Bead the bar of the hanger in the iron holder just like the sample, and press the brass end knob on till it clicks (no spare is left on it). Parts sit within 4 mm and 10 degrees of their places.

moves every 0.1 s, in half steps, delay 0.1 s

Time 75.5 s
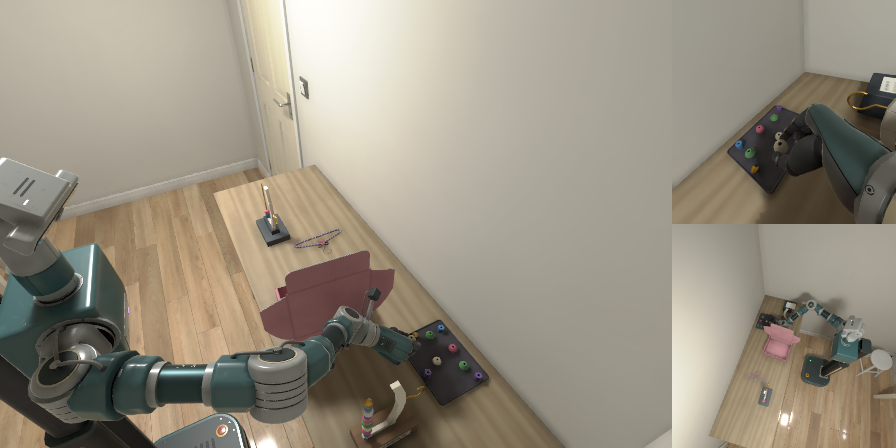C541 R541721387550570551571500430009t515530624i515563625m506544567r490540560l479540554e470643319

R449394465500514502500e488430455
R451394467498514500500
R453398469498514500500i502487496m500501498r499501499l500501499
R454404474500514500500
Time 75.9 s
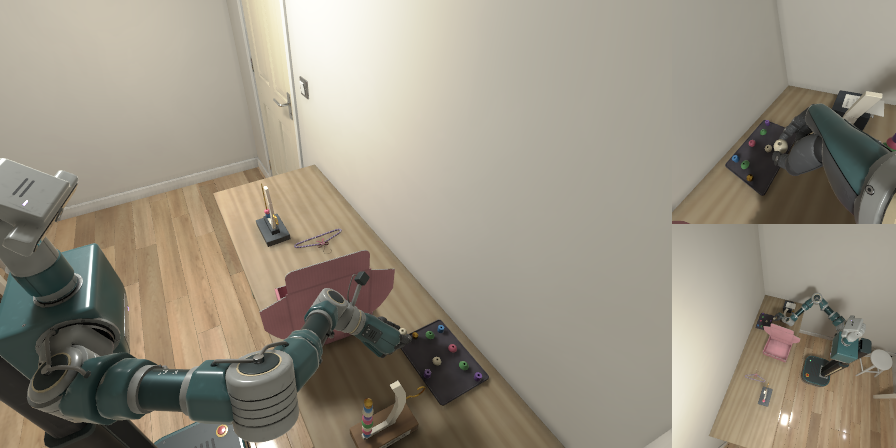C541 R531697379555571544563500422008t515530624i515564626m507544564r490541557l479540552e466626307

R455408480500514500500
R453412488500514500500r500501499l500501499
R454414496500512502500
R455420504500512502500
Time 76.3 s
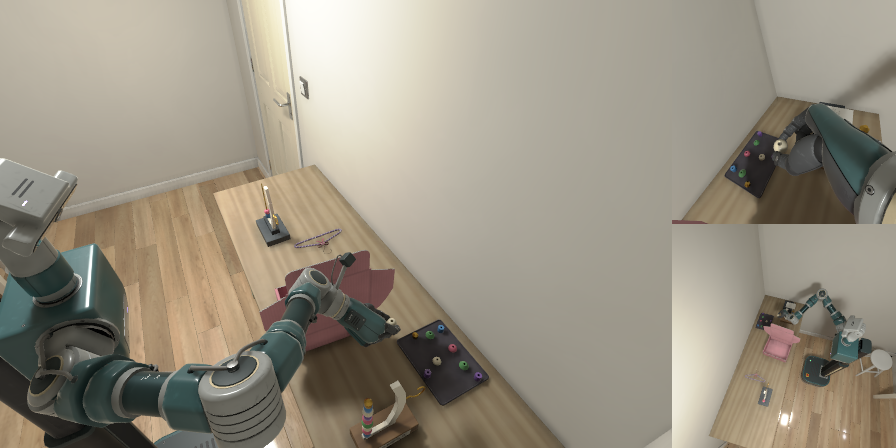C541 R524681375559570540556500417009t515530624i516564625m507545563r490542556l478541552e464619303

R455424512500510500500e486458510
R454430520500510500500e488458522
R454432528500510500500
R450430540500512500500
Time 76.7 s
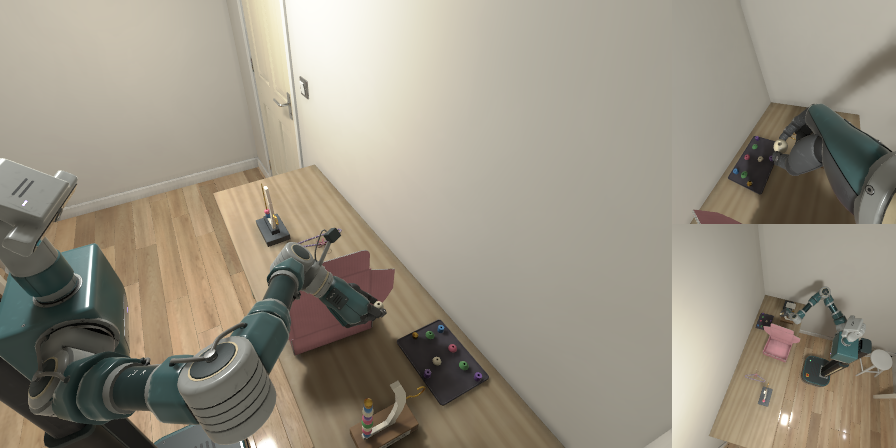C541 R515666376561571536550500414009t515530624i516564625m507545563r490543556l478542551e461611304

R442422551500514500500
R435416560500514500500e482450568
R430414563500514500500e462428577
R430414563500516500500e441410583
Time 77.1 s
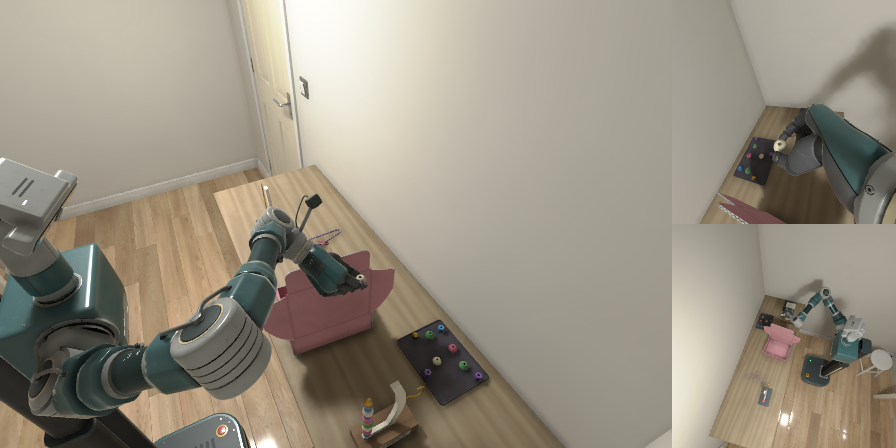C541 R504652385564571530542500409009t515530624i516564625m507545563r490543556l478542551e458602314

R428416560500516500500e424408586
R431422559500512500500e432432573
R436432552500508500500
R455452537
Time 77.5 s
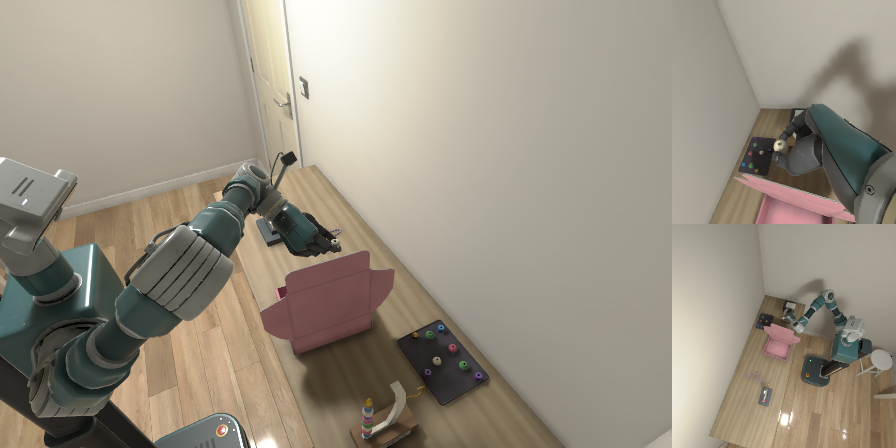C541 R491635396567571523533500406009t515530624i516564625m507545563r490543556l478542551e445585330

R478474519
R493494505
hold
R496500501
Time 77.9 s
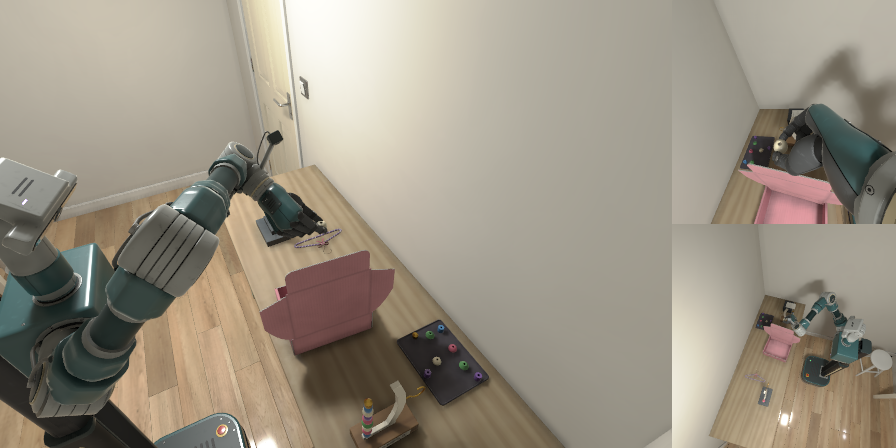C541 R485629401567571522531500405009t515530624i516564625m507545563r490543556l478542551e441583335

hold
hold
hold
R495498503
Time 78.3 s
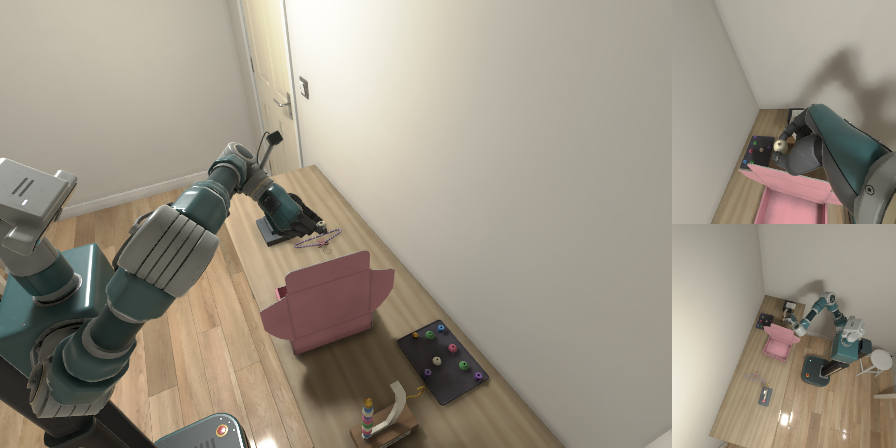C541 R485629401567571522532500405009t515530624i516564625m507545563r490543556l478542551e441583335

hold
hold
hold
hold
B500504501
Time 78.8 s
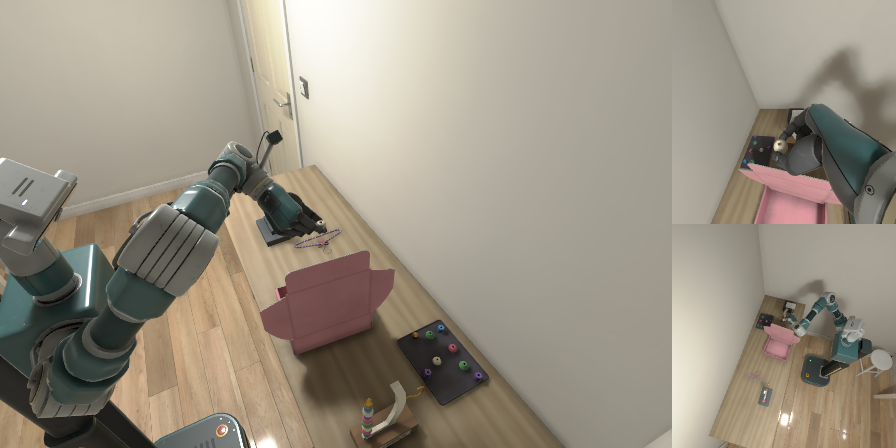C541 R485629401567571522532500405009t515530624i516564625m507545563r490543556l478542551e441583335

B499510502
B498519503
B497526504
B497534505
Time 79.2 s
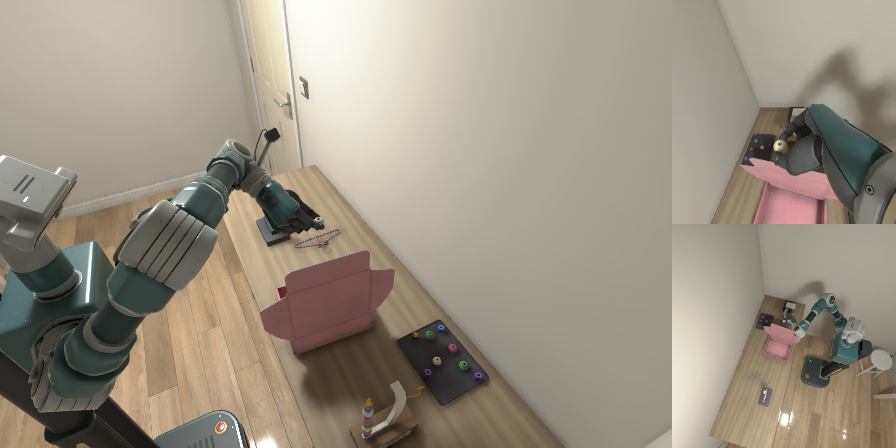C541 R483629406567571523532500405009t515530624i516564625m507545563r490543556l478542551e439583339

B497541506
B496547507
B495553508
B494558509
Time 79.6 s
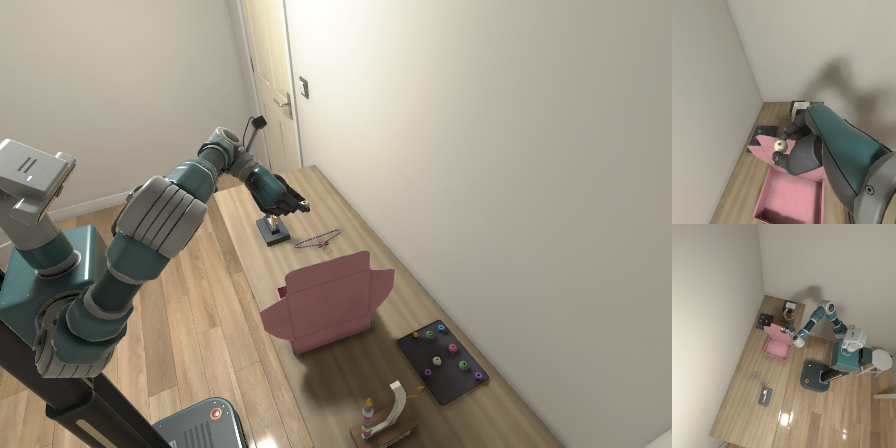C541 R473629423566571524534500406009t515530624i516564625m507545563r490543556l478542551e432583354

Rt502512496r500501500 B494563509
B494566510
B494569510
B493571511
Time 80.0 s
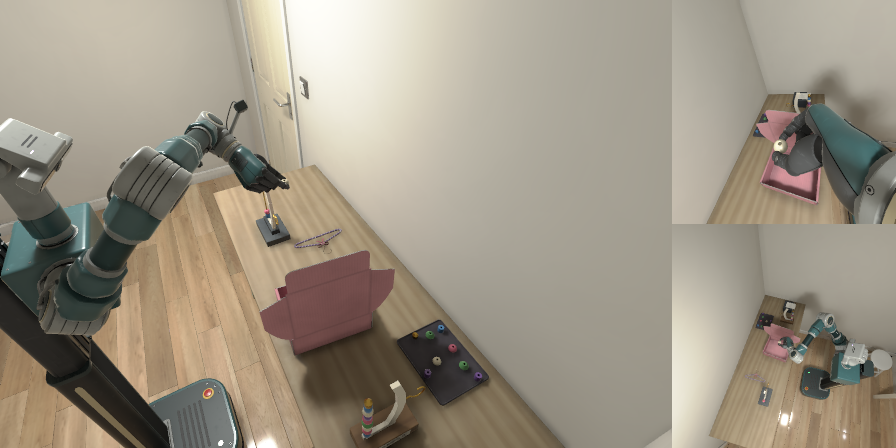C541 R458629448566571526536500407009t516530624i516564625m507545563r490543556l478542551e419583377

R498500500 B493573511
B493574512
B493574511
B493573511
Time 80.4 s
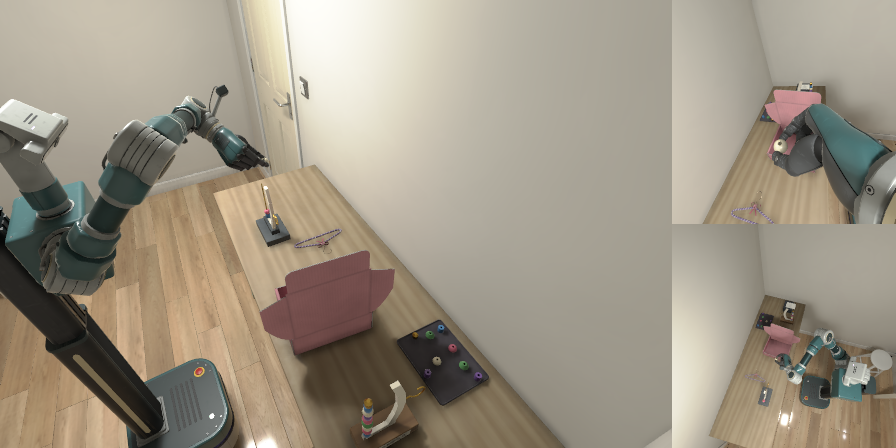C541 R440629476565571528539500408009t516530624i516564625m507545563r490543556l478542551e403583403

B493571511
B493568511
B494564510
B494560509
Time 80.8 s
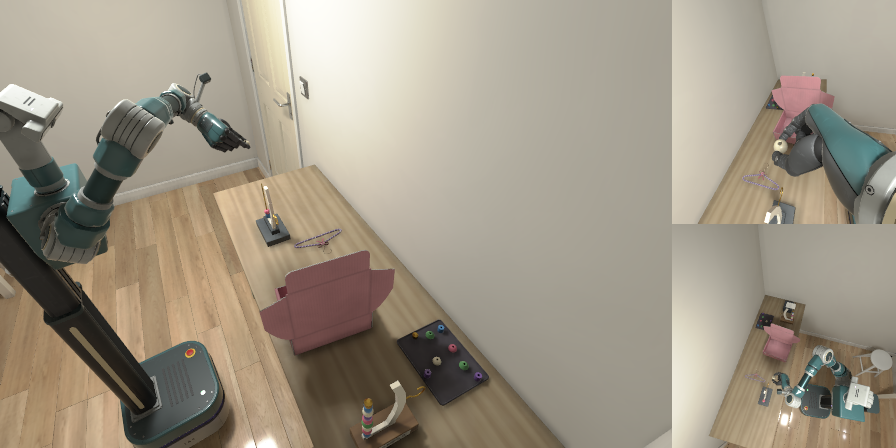C541 R421629503564571530542500409009t516530624i516564625m507545563r490543556l478542551e387583429

B495555508
B495550507
B496543506
B497537506
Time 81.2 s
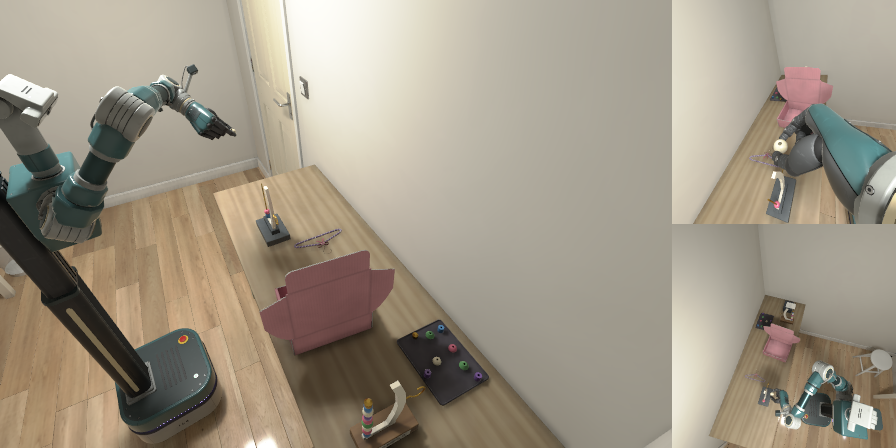C541 R407629523563571531544500410009t516530624i516564625m507545563r490543556l478542551e373583449

B498529505
B498522503
B499514502
hold
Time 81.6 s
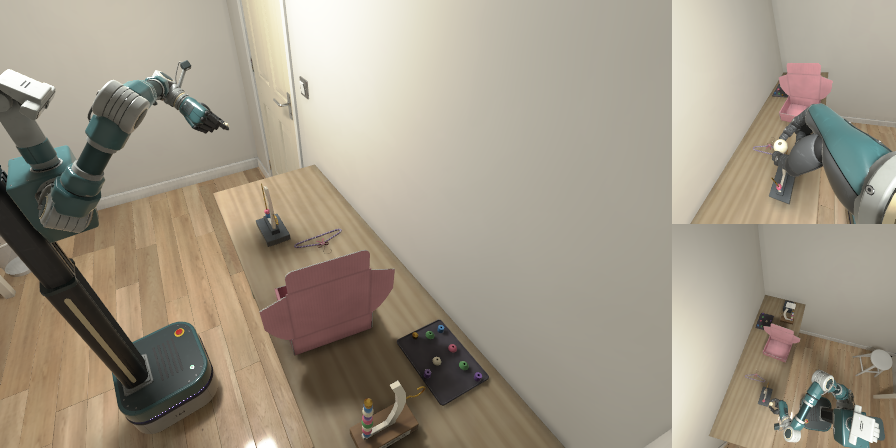C541 R399629533563571532545500411009t516530624i516564625m507545563r490543556l478542551e366583461

hold
hold
hold
hold
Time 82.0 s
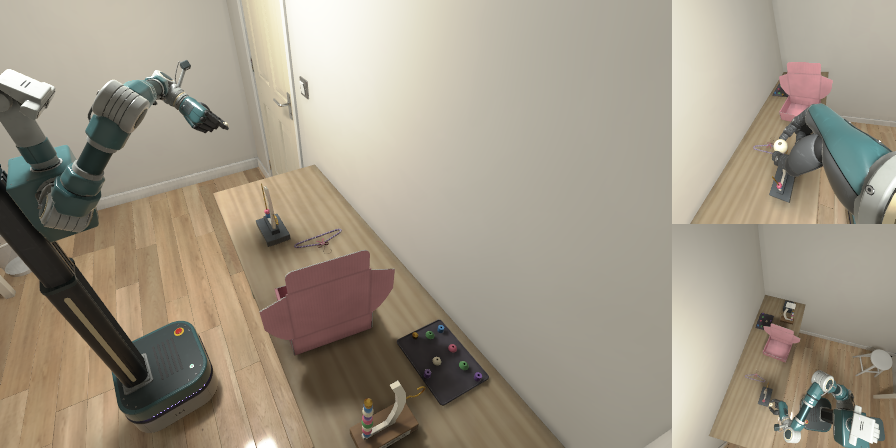C541 R399629533563571532545500411009t516530624i516564625m507545563r490543556l478542551e365583462

hold
hold
hold
hold
R501530503
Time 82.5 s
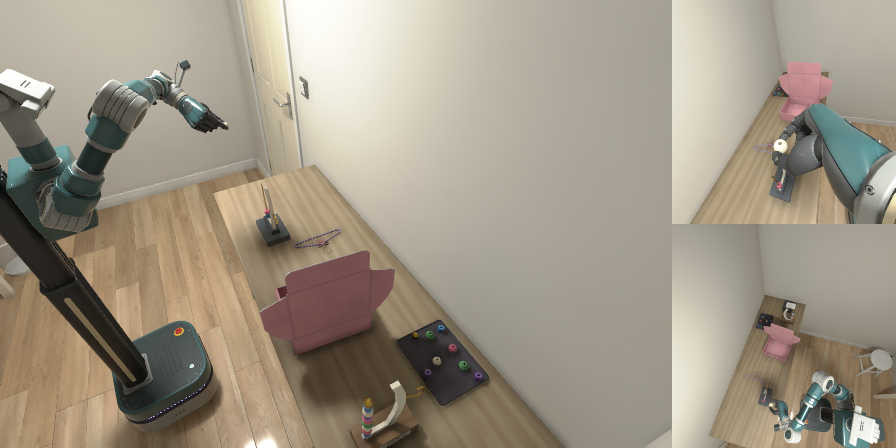C541 R399629534563571532545500411009t516530624i516564625m507545563r490543556l478542551e365583462

R505564504
R511596506
R515608507500498500500
R515616507
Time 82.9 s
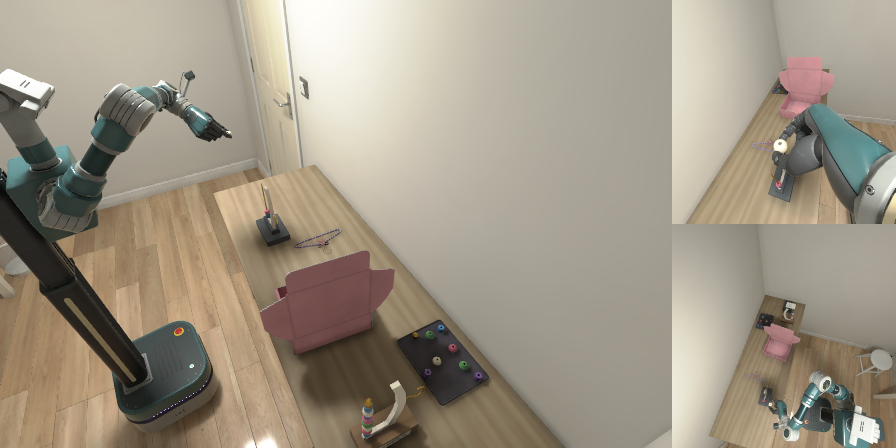C541 R400640534563571532545500411009t516530624i516564625m507545563r490543556l478542551e368587465

R513618506501498498500
R513616506501498498500
R513616506e522554535
R513612506500498500500e530568531
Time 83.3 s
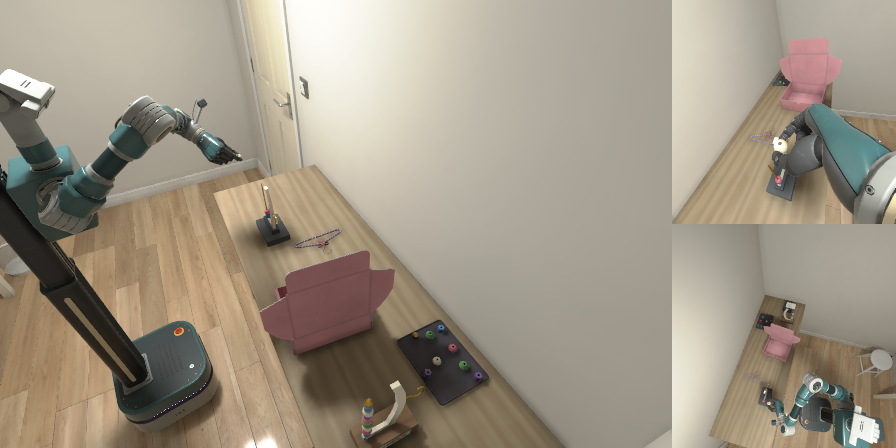C541 R404663536563570533546500411009t516530624i516564625m507545563r490543556l478542551e374597471

R511606506e536580525
R509586503500498500500
R508562503
R501532503t500512497
